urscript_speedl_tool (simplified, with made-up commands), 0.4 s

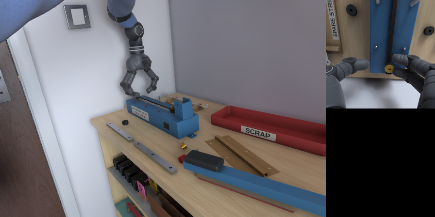R -116 261 910, -1 100 0, -81 0 -58, 46, tips 0 -34 159, 15 32 160, -15 37 161. Camera 339, -3 35 94, 100 10 0

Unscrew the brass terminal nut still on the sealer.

speedl(in_tool([0.029, -0.015, 0.000, 0.00, 0.00, 0.00]), a=5)
rq_move(202)
set_thumb([0.000, 0.000, 0.000])
set_index([0.000, 0.000, 0.000])
set_middle([0.000, -0.010, -0.005])
